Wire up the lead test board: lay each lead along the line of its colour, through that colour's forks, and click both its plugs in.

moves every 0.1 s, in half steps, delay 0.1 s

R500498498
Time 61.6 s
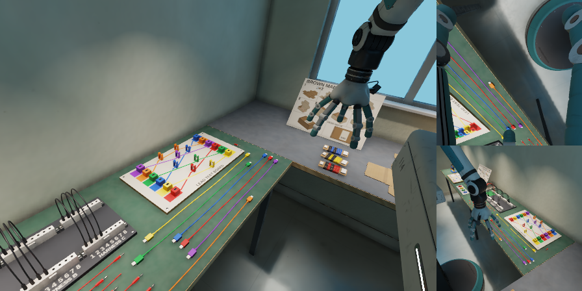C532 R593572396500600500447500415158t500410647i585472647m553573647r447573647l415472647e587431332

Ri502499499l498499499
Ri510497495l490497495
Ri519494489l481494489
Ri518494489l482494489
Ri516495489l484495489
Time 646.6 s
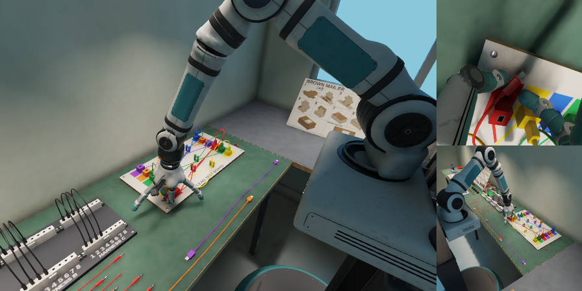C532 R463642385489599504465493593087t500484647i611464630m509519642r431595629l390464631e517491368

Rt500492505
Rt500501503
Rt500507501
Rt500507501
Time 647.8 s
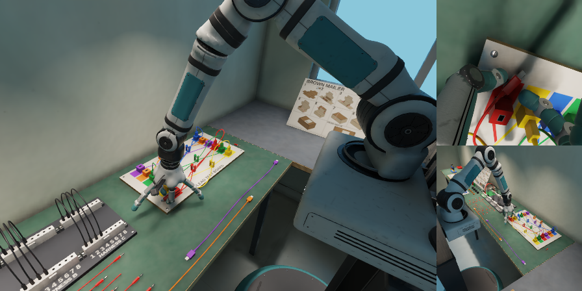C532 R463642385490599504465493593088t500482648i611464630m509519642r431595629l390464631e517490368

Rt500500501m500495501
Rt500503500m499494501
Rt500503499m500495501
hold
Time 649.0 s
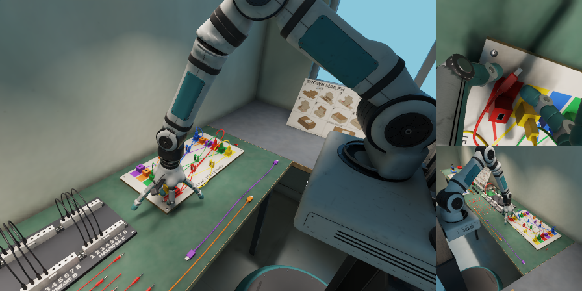C532 R463642385489599504465493593095t500474646i611464630m513518646r431595629l390464631e517490368

Rm503505500
Rm504505500
Rm504506500
Rm505506501
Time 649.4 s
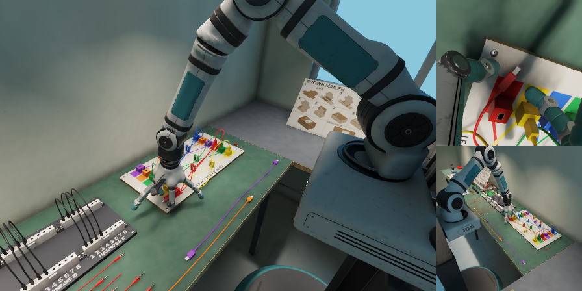C532 R463642385489599504465493593102t500469647i611464630m516523646r431595629l390464631e517490368

Rm505507501
Rm505507501
hold
hold
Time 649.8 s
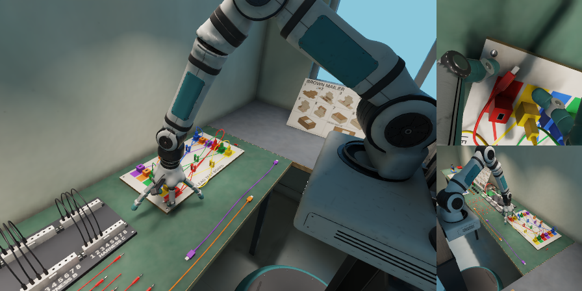C532 R463642385489599504465493593108t500469647i611464630m522530646r431595629l390464631e517490368

hold
hold
hold
hold
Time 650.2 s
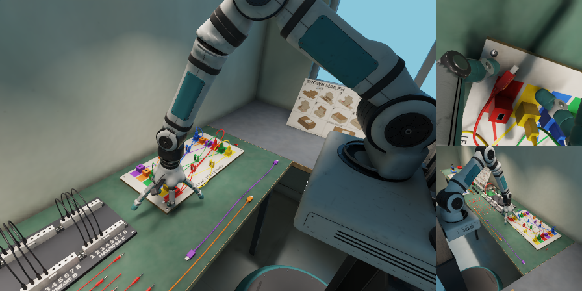C532 R463642385489599504465493593110t500469647i611464630m524533647r431595629l390464631e517490368

Rt500506500m496495500
Rt500510500m497496501
Rm497496501
Rm497496501
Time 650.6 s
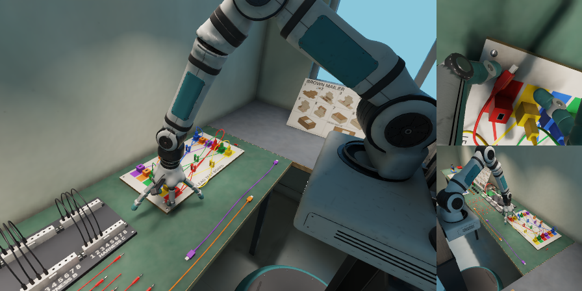C532 R463642385489599504465493593104t500474647i611464630m522530647r431595629l390464631e517490368

Rm497496501
Rt500501500m497496501
Rm496495500
Rm496494499
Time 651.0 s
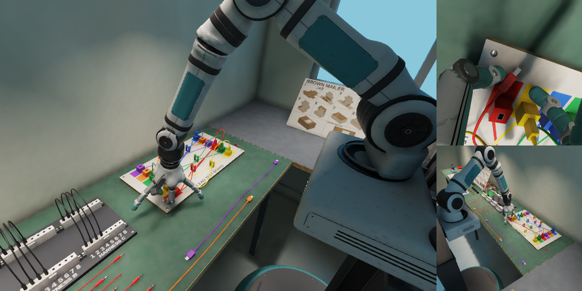C532 R463642385489599504465493593098t500479647i611464630m519526648r431595629l390464631e517490368

Rm495493499
Rm495494499
Rm497496499
hold
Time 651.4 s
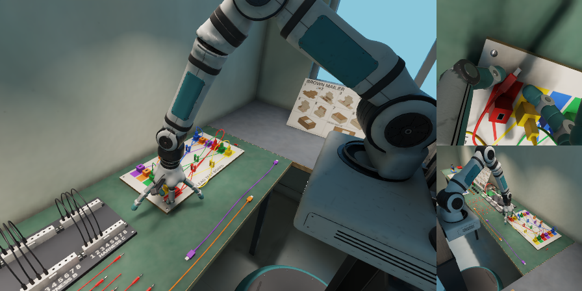C532 R463642385489599504465493593092t500480647i611464630m514519648r431595629l390464631e517490368

R504498500500504500500
R508500497500520500500
R513500493500536500500
R515500492500536502500
